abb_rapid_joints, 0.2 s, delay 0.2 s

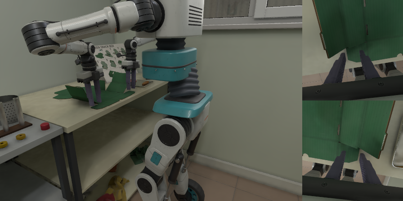R joints 78 43 -101 116 74 -73 75, 371 -139 813, 0 8 -100, 1 -100 -8, 40. L joints 71 49 -93 118 72 -76 71, 371 169 814, 0 -8 -100, 1 -100 8, 40. Torso joints 374. Base. Camera -336 837 1143, 47 -82 -33, -87 -50 -1
T_ROB_R: MoveAbsJ [77.5,43.1,-100.5,116.4,74.4,-72.8,75.4], vmax, fine, tool0;
T_ROB_R: g_MoveTo 39.6;
T_ROB_L: MoveAbsJ [71.2,49.1,-93.3,118.1,72.2,-76.4,71.2], vmax, fine, tool0;
T_ROB_L: g_MoveTo 39.6;
Set_torso [373.8];
Set_base [0.0,0.0,0.0];

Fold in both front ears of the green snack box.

T_ROB_R: MoveAbsJ [75.1,40.3,-101.1,114.0,71.9,-71.6,76.5], vmax, fine, tool0;
T_ROB_L: MoveAbsJ [68.9,46.4,-94.0,116.0,69.4,-75.0,72.4], vmax, fine, tool0;
Set_base [0.1,0.0,0.0];
